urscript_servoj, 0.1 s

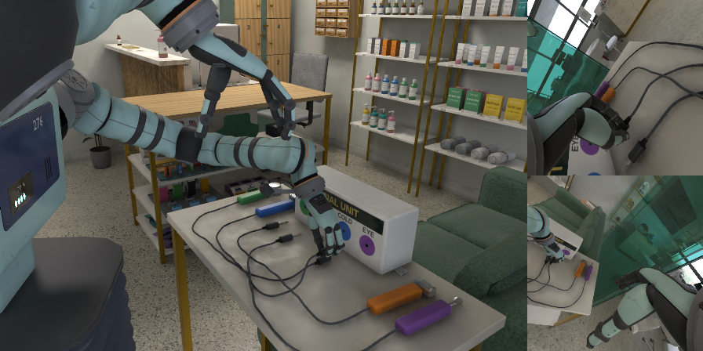R joints 114 64 -66 125 -129 114 -131, 392 -100 369, 0 0 -100, 100 0 0, 81, tips 13 -10 103, 18 89 104, 3 90 105. L joints 51 39 -40 86 85 -72 -4, 562 125 51, 13 6 -99, -46 89 -1, 10, tips 13 -26 105, 17 -49 105, 3 -49 105. Torso joints 284. Camera 377 -576 503, 8 92 -38, 100 -8 0
servoj([1.9949, 1.1255, -1.1451, 2.1892, -2.2498, 1.9928, -2.2815]) # right
rq_move(0) # right
set_thumb([0.013, -0.010, 0.103]) # right
set_index([0.018, 0.089, 0.104]) # right
set_middle([0.003, 0.090, 0.105]) # right
servoj([0.8859, 0.6883, -0.7013, 1.5077, 1.4842, -1.2533, -0.0769]) # left
rq_move(222) # left
set_thumb([0.013, -0.026, 0.105]) # left
set_index([0.017, -0.049, 0.105]) # left
set_middle([0.003, -0.049, 0.105]) # left
set_torso([0.284])

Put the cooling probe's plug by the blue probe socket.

servoj([1.9935, 1.1261, -1.1462, 2.1877, -2.2505, 1.9914, -2.2831]) # right
servoj([0.8546, 0.7621, -0.6645, 1.5143, 1.5649, -1.2599, -0.1505]) # left
rq_move(255) # left
set_thumb([0.015, -0.046, 0.098]) # left
set_index([0.017, -0.037, 0.101]) # left
set_middle([0.004, -0.043, 0.103]) # left
